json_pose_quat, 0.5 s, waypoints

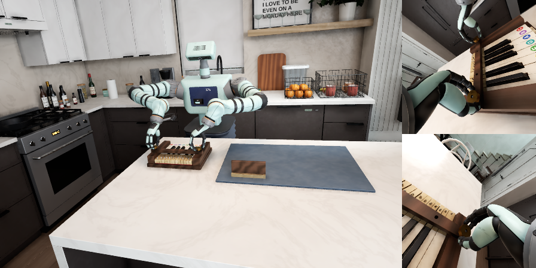R 616 -115 999, -1 -1 -100, 97 -22 -1, 25, tips 12 20 104, 20 58 105, 4 58 105. L 612 112 999, 0 1 -100, -59 81 1, 25, tips 12 -20 104, 21 -58 106, 4 -58 105. Base. Camera 1672 481 1450, -90 -30 -33, -29 95 -8
{"right": {"position": [0.616, -0.115, 0.999], "rotation": [0.001, 0.782, 0.623, -0.005], "gripper": 0.025, "thumb": [0.012, 0.020, 0.104], "index": [0.020, 0.058, 0.105], "middle": [0.004, 0.058, 0.105]}, "left": {"position": [0.612, 0.112, 0.999], "rotation": [0.000, 0.311, -0.950, -0.005], "gripper": 0.025, "thumb": [0.012, -0.020, 0.104], "index": [0.021, -0.058, 0.106], "middle": [0.004, -0.058, 0.105]}, "base": [0.000, 0.000, 0.000]}

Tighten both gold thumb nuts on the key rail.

{"right": {"position": [0.617, -0.116, 0.998], "rotation": [0.001, 0.387, 0.922, -0.003], "gripper": 0.038, "thumb": [0.013, 0.015, 0.104], "index": [0.020, 0.064, 0.105], "middle": [0.005, 0.064, 0.105]}, "left": {"position": [0.611, 0.111, 0.999], "rotation": [0.000, 0.716, -0.699, 0.002], "gripper": 0.038, "thumb": [0.012, -0.014, 0.104], "index": [0.020, -0.065, 0.105], "middle": [0.005, -0.064, 0.105]}}
